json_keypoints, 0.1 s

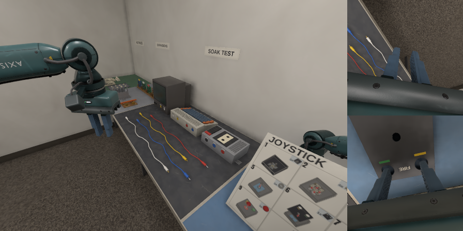R 468 -485 34, -1 0 -100, -82 -58 1, 53. L 442 203 299, 0 1 -100, 9 100 1, 21. Base. Camera 120 0 545, 86 0 -51, 0 -100 0
{"right": {"points": [469.6, -484.7, 154.2, 498.2, -463.5, 34.0, 438.5, -505.7, 34.5]}, "left": {"points": [442.0, 201.9, 418.7, 443.7, 223.0, 298.9, 440.2, 182.6, 298.6]}, "base": [0.0, 0.0, 0.000]}

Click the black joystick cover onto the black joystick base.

{"right": {"points": [470.4, -484.7, 141.2, 499.1, -463.5, 21.0, 439.5, -505.7, 21.5]}, "left": {"points": [442.0, 202.0, 418.5, 443.7, 223.1, 298.7, 440.2, 182.7, 298.3]}, "base": [-0.1, -0.1, 0.000]}
